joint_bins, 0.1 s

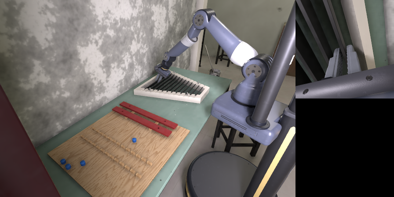R joints -6 64 69 15 22 65, 688 93 35, 41 14 -90, 86 29 43, 12. Torso joints 529. Base. Camera -247 852 615, 70 -49 -53, -59 -81 -3

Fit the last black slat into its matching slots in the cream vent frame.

128 128 128 128 128 128 46 128 128 128 128
